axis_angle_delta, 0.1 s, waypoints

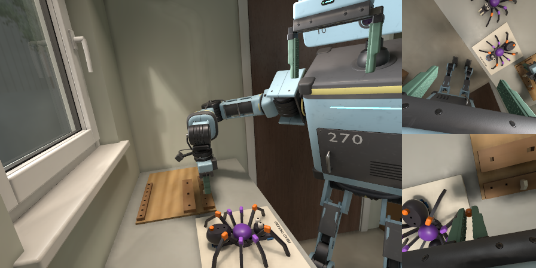R 394 -416 887, -1 1 -100, -66 -75 0, 12. L 431 -33 1272, 0 0 -100, 0 -100 0, 110. Base. Camera 888 70 1290, -69 -68 -27, -67 73 -12

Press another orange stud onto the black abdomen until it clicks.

right position: 5.5 6.7 0.0; rotation: -0.96 -0.08 -0.27 0.3; gripper: 0.0
left position: 0.0 0.0 0.0; rotation: -1.00 0.04 -0.06 0.1
base: 0.0 0.0 0.0
